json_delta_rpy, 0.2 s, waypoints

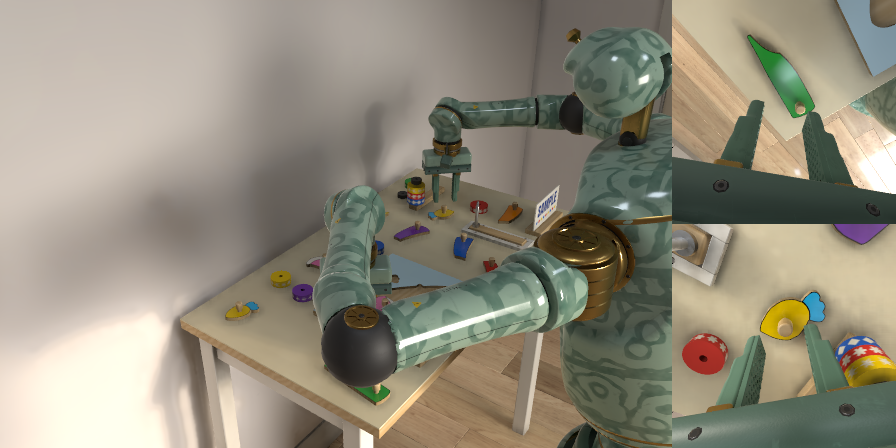R 619 -318 54, -1 -2 -100, 74 67 -2, 35. L 431 298 128, 0 0 -100, -76 -65 0, 35. Base. Camera -117 1014 826, 55 -68 -49, -78 -62 -3

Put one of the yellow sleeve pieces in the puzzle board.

{"right": {"position": {"x": -0.9, "y": 0.1, "z": -5.8}, "rotation": {"roll": 0.0, "pitch": -0.3, "yaw": 0.0}}, "left": {"position": {"x": -10.3, "y": 23.1, "z": -2.2}, "rotation": {"roll": 0.5, "pitch": 0.2, "yaw": -9.1}}}
